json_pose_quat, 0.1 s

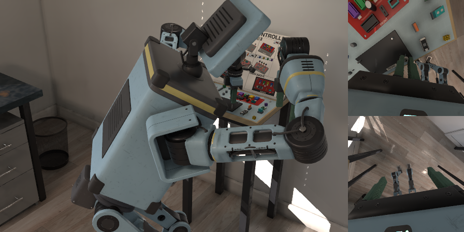R 411 -132 1102, 0 0 -100, 0 -100 0, 110. L 392 421 871, 0 0 -100, 0 -100 0, 11. Base. Camera -87 -1296 1757, 11 87 -48, 99 -12 0
{"right": {"position": [0.411, -0.132, 1.102], "rotation": [0.000, -1.000, 0.000, 0.000], "gripper": 0.110}, "left": {"position": [0.392, 0.421, 0.871], "rotation": [0.001, 1.000, 0.000, 0.001], "gripper": 0.011}, "base": [0.000, 0.000, 0.000]}

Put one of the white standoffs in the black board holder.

{"left": {"position": [0.391, 0.422, 0.869], "rotation": [0.000, 1.000, 0.000, 0.000], "gripper": 0.006}}
